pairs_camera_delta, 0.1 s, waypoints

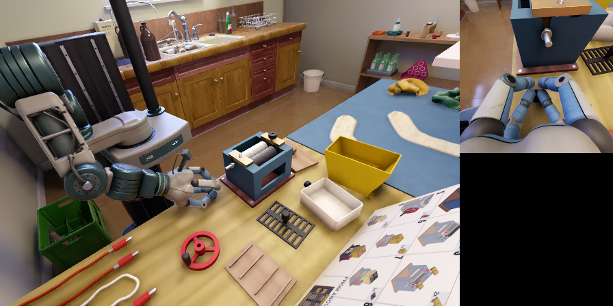R -56 110 672, 73 17 67, 8 94 -32, 14, tips 0 -17 158, 17 0 158, 0 16 157, -16 0 157. Base. Camera 524, -10 -80 -60

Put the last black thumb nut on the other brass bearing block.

position x=-6 y=+0 z=-10 rotation rx=-0.3 ry=-0.1 rz=+0.2 grip=+8 thumb thumb_x=+0 thumb_y=+0 thumb_z=+0 index index_x=+0 index_y=+0 index_z=+0 middle middle_x=+0 middle_y=+8 middle_z=+3 ring ring_x=-7 ring_y=+0 ring_z=+3 | base forward=+0 left=+0 turn_left=+0.1
